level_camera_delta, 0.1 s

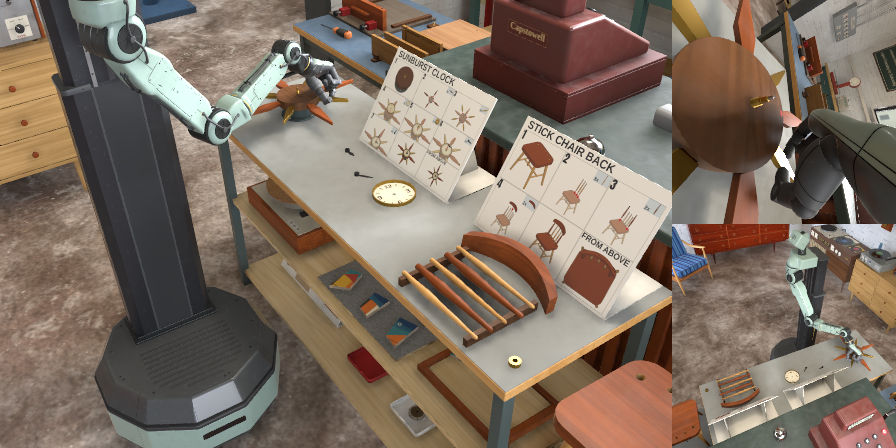R -63 1049 2077, 49 86 -13, 25 1 97, 8, tips 22 37 129, 24 73 131, 8 54 76, -14 51 67. Base. Camera 1105, -3 60 80, 100 5 0

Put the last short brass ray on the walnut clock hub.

R499500500500500500499t500500499i501501500m500500500r500500500 B500500500
